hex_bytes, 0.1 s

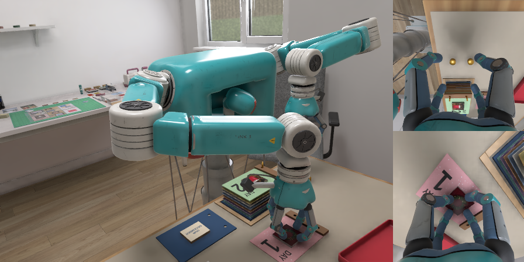R 162 422 491, -2 100 -1, 79 2 61, 30, tips 0 -21 121, 25 0 122, 0 23 121, -25 0 122. L 266 335 750, 1 100 -1, 99 -1 -13, 79, tips 0 46 124, 46 0 123, 0 -46 123, -47 0 124. Base. Camera 1308, -3 36 93, 100 8 0

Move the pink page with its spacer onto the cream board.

800800800800800800E0B8008008008008008008008008008008008008008008008008008005EC800800800800800800800800800800800800800800800
